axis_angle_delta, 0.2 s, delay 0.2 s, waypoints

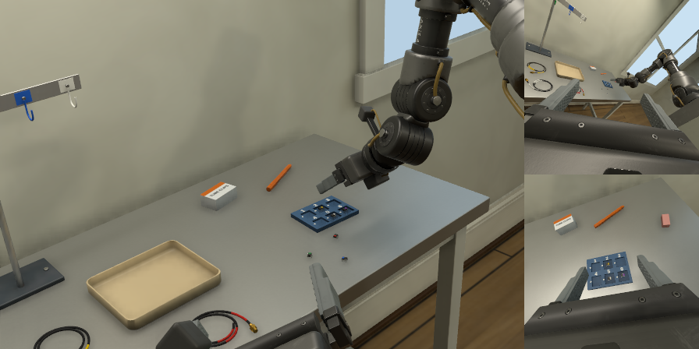R 338 -667 86, 50 -58 -64, -76 -65 -1, 88. L 432 31 323, 13 -99 -7, -90 -15 40, 110. Camera 371 484 684, 10 -89 -45, -99 -7 -7

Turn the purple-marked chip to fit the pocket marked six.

right position: 0.3 0.8 1.9; rotation: 0.74 0.67 -0.07 10.9; gripper: 11.0
left position: 0.0 0.0 0.0
